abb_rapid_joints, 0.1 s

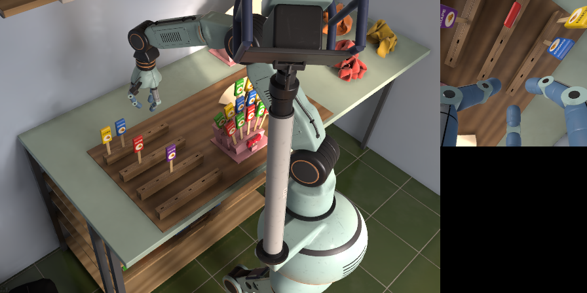R joints -17 26 82 0 64 17, 517 171 239, -1 4 -100, 100 1 -1, 34, tips 0 -25 147, 21 12 147, -21 12 146. Torso joints 271. Base. Camera -436 800 1242, 48 -50 -73, -67 -74 6
MoveAbsJ [-17.3,26.3,81.6,0.0,64.3,16.6], vmax, fine, tool0;
g_MoveTo 33.8;
Set_thumb [0.0,-25.2,146.5];
Set_index [21.3,12.2,146.7];
Set_middle [-21.5,12.4,146.3];
Set_torso [271.2];
Set_base [0.0,0.0,0.0];

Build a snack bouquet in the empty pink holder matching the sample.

MoveAbsJ [-21.1,32.2,73.7,0.0,65.3,20.4], vmax, fine, tool0;
g_MoveTo 34.1;
Set_thumb [0.0,-25.8,146.5];
Set_index [21.7,12.3,146.8];
Set_middle [-20.7,12.3,146.5];
